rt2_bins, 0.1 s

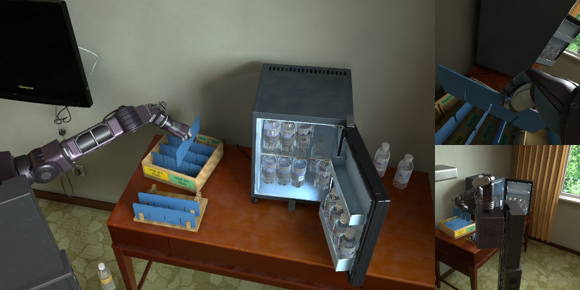R 236 -731 214, 19 -31 -93, -74 -67 7, 0, tips 12 32 104, 20 43 105, 5 44 105, -9 36 47, -19 35 43. Base. Camera -1128 -237 1425, 68 -32 -66, -45 -89 -3

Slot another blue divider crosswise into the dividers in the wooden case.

0 126 125 122 128 128 124 253 128 128 128 128 128 128 128 128 128 128 128 128 128 128 128 128 128 128
